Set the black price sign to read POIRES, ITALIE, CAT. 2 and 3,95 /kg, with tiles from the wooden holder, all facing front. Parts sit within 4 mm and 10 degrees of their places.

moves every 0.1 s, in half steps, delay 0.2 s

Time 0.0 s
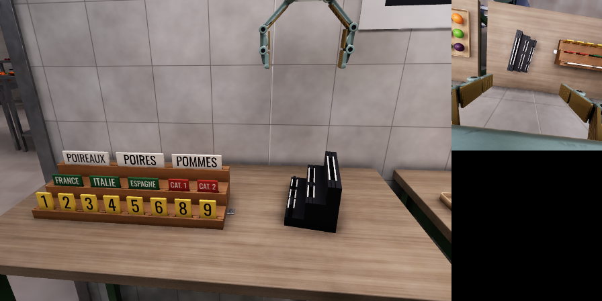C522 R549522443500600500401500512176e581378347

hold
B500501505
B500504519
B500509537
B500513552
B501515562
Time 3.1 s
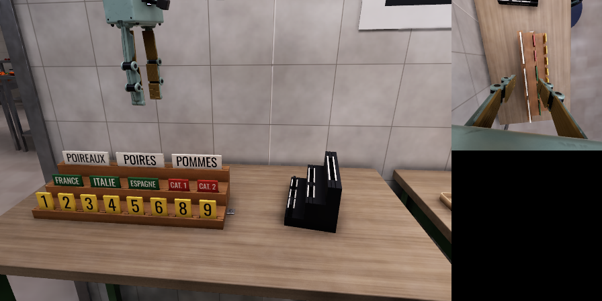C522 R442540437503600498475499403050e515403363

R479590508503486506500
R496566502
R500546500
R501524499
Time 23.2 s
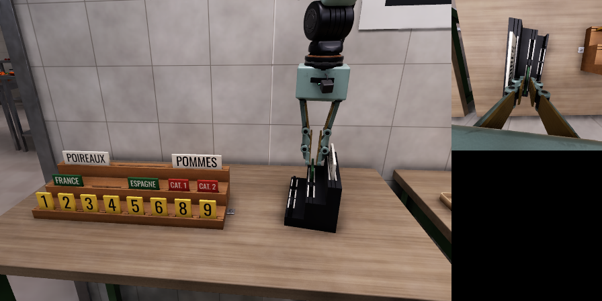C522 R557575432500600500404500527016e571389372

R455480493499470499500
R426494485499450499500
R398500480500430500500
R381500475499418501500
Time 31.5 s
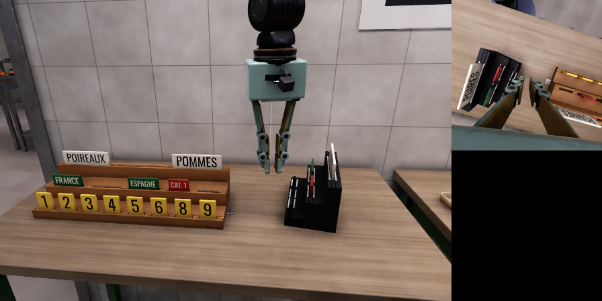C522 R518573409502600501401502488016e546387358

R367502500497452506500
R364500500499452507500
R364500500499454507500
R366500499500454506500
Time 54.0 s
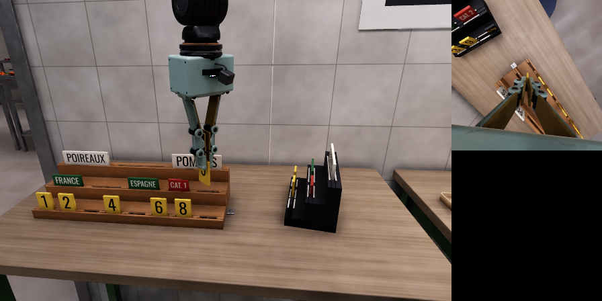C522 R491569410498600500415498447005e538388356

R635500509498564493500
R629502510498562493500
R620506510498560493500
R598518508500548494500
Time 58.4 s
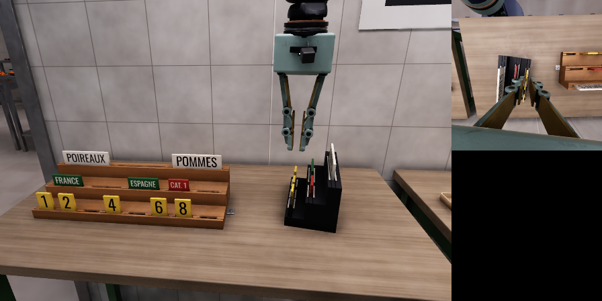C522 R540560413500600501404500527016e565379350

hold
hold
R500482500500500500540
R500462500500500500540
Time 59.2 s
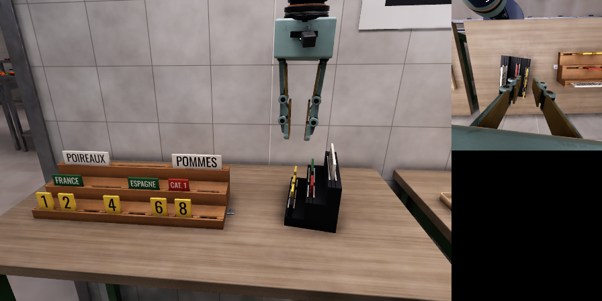C522 R540549414500600500404500527049e569375341

R500470500499500499540
R500484500499500499540
R500496500500500500534
hold
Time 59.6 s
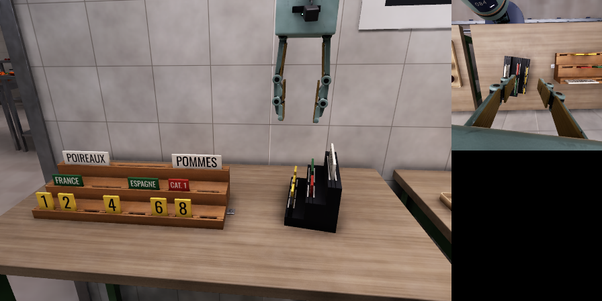C522 R540541414500600500404500527081e571373336

hold
hold
hold
hold
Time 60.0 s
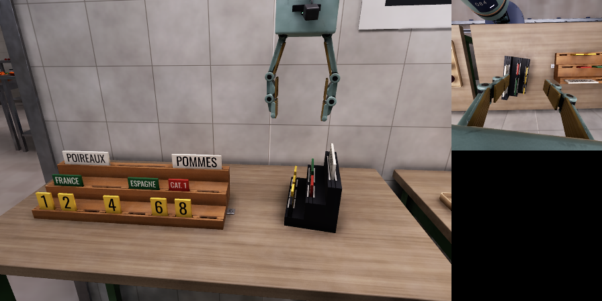C522 R540541414500600501404500527100e571373335

hold
hold
hold
hold
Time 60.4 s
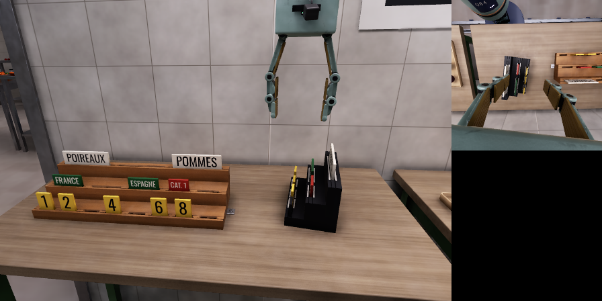C522 R540541414500600500404500527100e571373335

hold
hold
hold
hold
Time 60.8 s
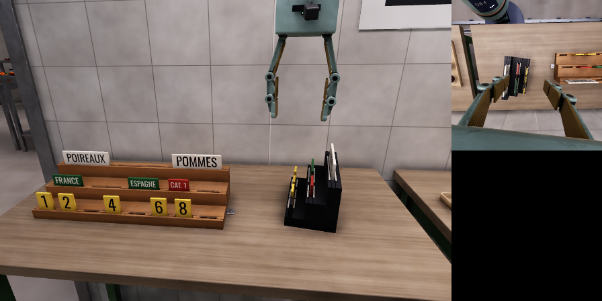C522 R540541414500600500404500527100e571373335

done
